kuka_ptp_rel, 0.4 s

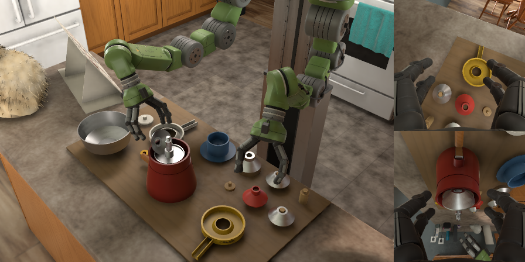R joints -3 30 45 42 154 149 -47, 619 -42 212, -4 52 -85, -100 -6 0, 95, tips 18 -55 146, 18 55 147, -18 55 147, -18 -55 147. L joints 14 -27 83 74 139 110 -120, 562 343 240, 59 25 -77, 38 -93 -1, 93, tips 18 55 147, 18 -54 147, -18 -54 147, -18 54 147. Torso joints 803. Base. Camera 1249 840 1057, -53 -57 -63, -72 69 -1

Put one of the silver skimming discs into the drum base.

R: PTP_REL {A1 -0.05, A2 0.22, A3 -0.43, A4 -0.01, A5 0.32, A6 -0.45, A7 0.28}
R: GRIP(94.8)
L: PTP_REL {A1 -0.03, A2 0.07, A3 -0.02, A4 -0.07, A5 -0.02, A6 -0.01, A7 0.02}
L: GRIP(93.2)
